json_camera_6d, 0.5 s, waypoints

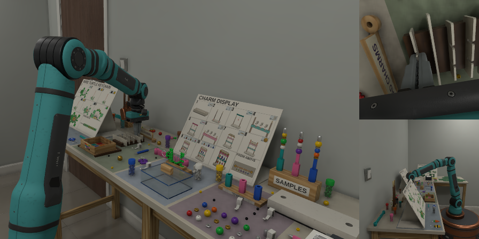R -217 75 1357, -5 97 23, -72 13 -69, 2. Base. Camera 1233, 5 -97 -23
{"arm": {"position": [-0.217, 0.075, 1.357], "rotation": [0.696, 0.200, -0.690, -0.716, 0.125, -0.687], "gripper": 0.002}, "base": [0.000, 0.000, 0.000]}

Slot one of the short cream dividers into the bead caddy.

{"arm": {"position": [-0.216, 0.042, 1.347], "rotation": [0.682, 0.200, -0.703, -0.729, 0.118, -0.674], "gripper": 0.001}, "base": [0.000, 0.000, 0.000]}
